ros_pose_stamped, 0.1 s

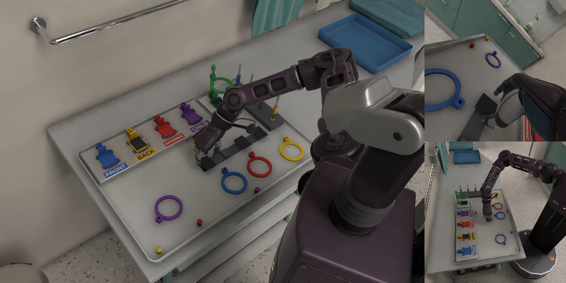R 377 -323 799, 0 0 -100, 50 87 0, 29, tips 12 11 105, 12 68 105, 5 37 62, -8 34 55, -18 32 50. Base. Camera 160 342 1684, 19 -63 -76, -93 -37 7
pose: {position: {x: 0.3772, y: -0.3233, z: 0.7986}, orientation: {x: 0.259, y: 0.966, z: 0.000, w: 0.001}}
gripper: {position: 0.0291}
thumb: {thumb_x: 0.0121, thumb_y: 0.0107, thumb_z: 0.1046}
index: {index_x: 0.0123, index_y: 0.0682, index_z: 0.1051}
middle: {middle_x: 0.0051, middle_y: 0.0366, middle_z: 0.0622}
ring: {ring_x: -0.0082, ring_y: 0.0341, ring_z: 0.0553}
little: {little_x: -0.0182, little_y: 0.0324, little_z: 0.0505}
base: {forward: 0.0000, left: 0.0000, turn_left: 0.000}

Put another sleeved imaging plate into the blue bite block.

pose: {position: {x: 0.3772, y: -0.3240, z: 0.7879}, orientation: {x: 0.263, y: 0.965, z: 0.012, w: 0.004}}
gripper: {position: 0.0292}
thumb: {thumb_x: 0.0123, thumb_y: 0.0113, thumb_z: 0.1046}
index: {index_x: 0.0123, index_y: 0.0683, index_z: 0.1051}
middle: {middle_x: 0.0051, middle_y: 0.0366, middle_z: 0.0623}
ring: {ring_x: -0.0082, ring_y: 0.0341, ring_z: 0.0554}
little: {little_x: -0.0181, little_y: 0.0324, little_z: 0.0505}
base: {forward: -0.0001, left: 0.0001, turn_left: 0.000}
